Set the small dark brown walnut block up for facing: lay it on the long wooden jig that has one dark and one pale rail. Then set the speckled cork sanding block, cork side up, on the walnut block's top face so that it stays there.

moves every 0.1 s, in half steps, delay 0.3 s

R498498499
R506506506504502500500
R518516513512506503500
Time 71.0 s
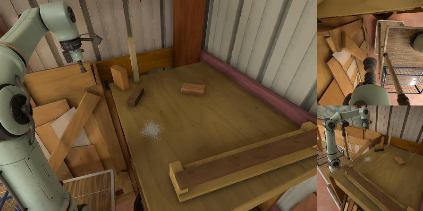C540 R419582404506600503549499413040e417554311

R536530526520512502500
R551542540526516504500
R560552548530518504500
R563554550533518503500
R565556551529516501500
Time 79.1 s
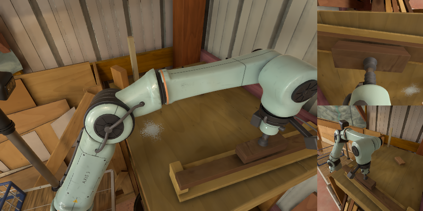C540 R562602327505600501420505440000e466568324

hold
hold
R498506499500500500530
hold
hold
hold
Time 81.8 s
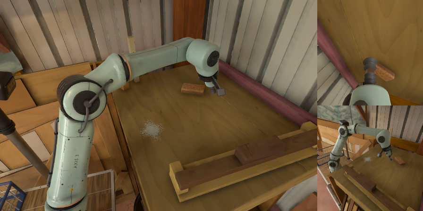C540 R544606398534590528417542463040e445566340

R469524598509504508500
R472526593504506512500
R473528589498506515500
R479528569495506516500
R486526543493504512500
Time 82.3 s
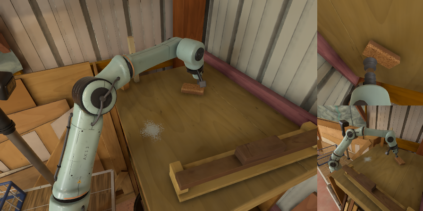C540 R536613426530589533413540471040e446576354

R491518518495502509500
R494506506
R497498498499500502500
hold
hold
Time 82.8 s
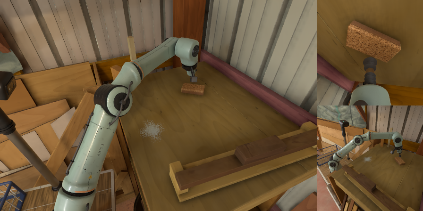C540 R532620442520594528407527474040e454590366

R500506500495500504500
R500516500489500507500
R501526503485500510500
R500528504483500513460
R502528501486500512500
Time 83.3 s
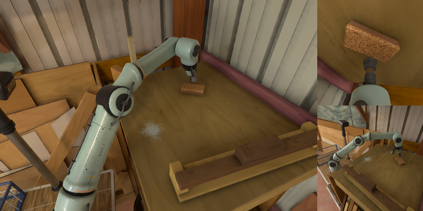C540 R532621443518595526407525473040e456592367

R500524500489500510500
R497518498
R500514496497500501500
R498502496
hold
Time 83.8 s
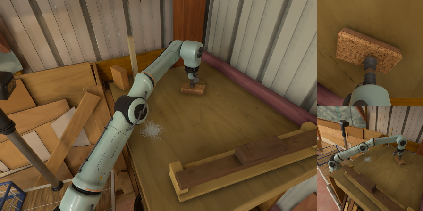C540 R533629444508599513405511471000e466608374

hold
R494486494
R489464484
R485436467
R484418453
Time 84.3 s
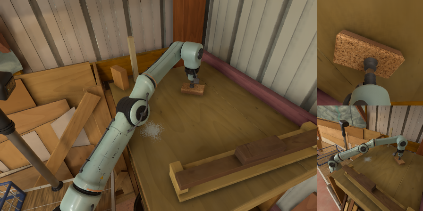C540 R532630443507599511405510471000e467609374

R488416439504498498500e462422459
R496424425507496492500
R505434414511492486500
R513444408512486479500
R519454402513486475500
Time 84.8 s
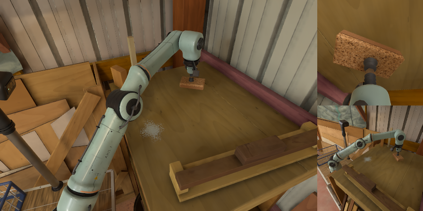C540 R529614433508599513405512470000e460594367

R522462401511486474500
R524466402506486474500
R528468403501488475500
R528472403494488483500
R529474401490488489500e493480456
